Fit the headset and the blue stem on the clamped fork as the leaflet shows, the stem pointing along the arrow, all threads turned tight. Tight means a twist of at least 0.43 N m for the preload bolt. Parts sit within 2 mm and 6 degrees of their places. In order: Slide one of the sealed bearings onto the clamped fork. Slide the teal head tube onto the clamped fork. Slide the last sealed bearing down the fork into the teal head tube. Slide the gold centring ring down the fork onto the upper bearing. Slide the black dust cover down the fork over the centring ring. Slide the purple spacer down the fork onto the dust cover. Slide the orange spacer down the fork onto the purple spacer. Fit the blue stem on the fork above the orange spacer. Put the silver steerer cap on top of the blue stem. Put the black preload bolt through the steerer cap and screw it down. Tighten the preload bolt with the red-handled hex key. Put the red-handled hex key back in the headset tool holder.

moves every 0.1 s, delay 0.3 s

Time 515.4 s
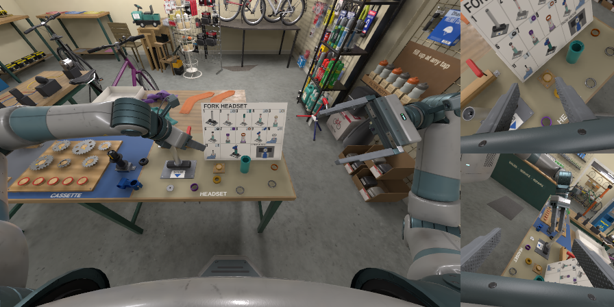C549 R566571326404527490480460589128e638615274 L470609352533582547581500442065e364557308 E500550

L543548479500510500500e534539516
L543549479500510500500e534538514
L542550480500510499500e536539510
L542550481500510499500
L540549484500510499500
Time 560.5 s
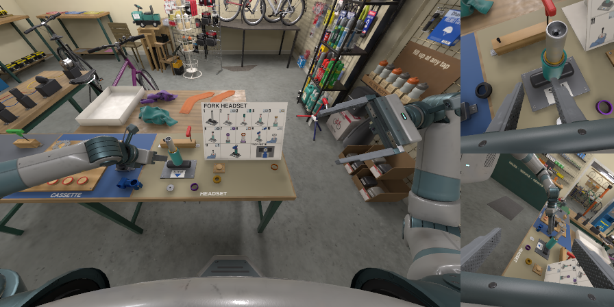C549 R566571326404527491480460589128e638615275 L419636358510582557599500483049e344572273 E500550

L446531530501482500500
L450532531501483500500
L456534530501484501500
L468530525501488501500
L481525518
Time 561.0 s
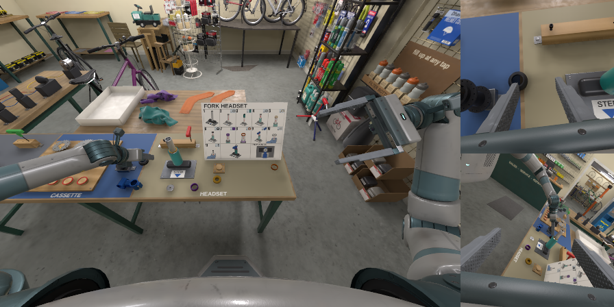C549 R566571326404527490480460589128e638615274 L393649369495582557599499510065e342573267 E500550

L491514510
L498506503500499500500
hold
hold
hold
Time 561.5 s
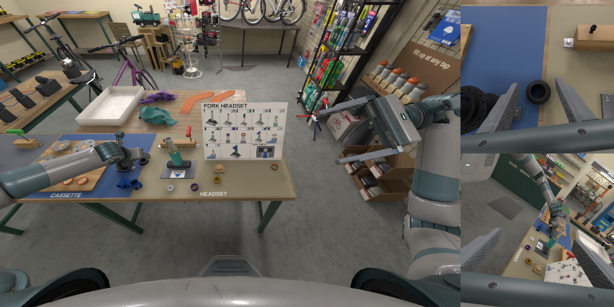C549 R566571326404527490480460589128e638615274 L382660377487582556597500523065e346580271 E500550

hold
L500500500
L500504500501500501500e501500503
L499509500
L499512500
L499512499
hold
